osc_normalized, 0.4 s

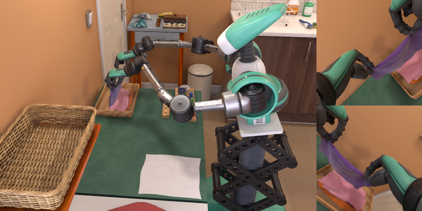R 702 -230 983, 30 -1 -95, 93 22 29, 0, tips 16 38 124, 23 51 124, 8 47 125, -10 43 56, -22 42 51. L 704 -55 978, 29 0 -96, -93 22 -29, 0, tips 14 -44 123, 25 -51 125, 6 -56 123, -10 -43 56, -22 -41 51. Base. Camera 342 1424 1782, 8 -85 -52, -100 -9 1

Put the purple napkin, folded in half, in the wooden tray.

[-0.001, -0.002, 0.000, 0.000, 0.000, 0.000, 1.00, 0.000, 0.000, 0.000, 0.000, 0.000, 0.000, 0.000, 0.000, 0.000, 0.000, 0.000, 0.000, 0.000, 0.000, 0.000, 0.000, 0.000, 0.000, 0.000, 0.000, 0.000, 1.00, 0.000, 0.000, 0.000, 0.000, 0.000, 0.000, 0.000, 0.000, 0.000, 0.000, 0.000, 0.000, 0.000, 0.000, 0.000, -0.010, -0.468, -0.002]
